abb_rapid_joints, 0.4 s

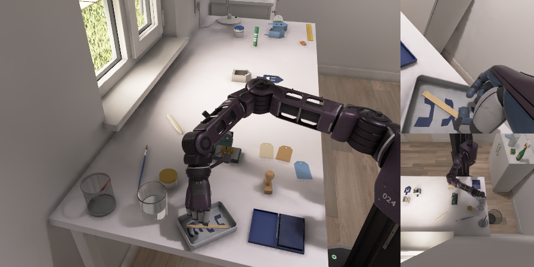R joints 101 65 -107 88 124 -56 -46, 507 -267 43, -6 5 -100, 53 85 1, 9, tips 14 24 91, 15 54 92, 5 37 62, -8 33 55, -18 33 50. Torso joints 469. Camera 788 198 737, -40 -69 -60, -87 50 -1
MoveAbsJ [100.8,65.2,-107.3,87.6,124.4,-56.3,-45.8], vmax, fine, tool0;
g_MoveTo 8.8;
Set_thumb [14.5,24.2,90.7];
Set_index [14.7,54.4,91.5];
Set_middle [5.0,36.7,61.8];
Set_ring [-8.3,33.4,54.8];
Set_little [-18.3,32.8,50.2];
Set_torso [468.9];

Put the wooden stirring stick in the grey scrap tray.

MoveAbsJ [107.7,75.3,-105.8,105.9,110.8,-50.1,-36.2], vmax, fine, tool0;
g_MoveTo 8.7;
Set_thumb [14.5,23.5,90.8];
Set_index [14.6,53.4,91.4];
Set_middle [4.8,37.0,61.9];
Set_ring [-8.4,33.8,54.6];
Set_little [-18.1,32.8,50.4];
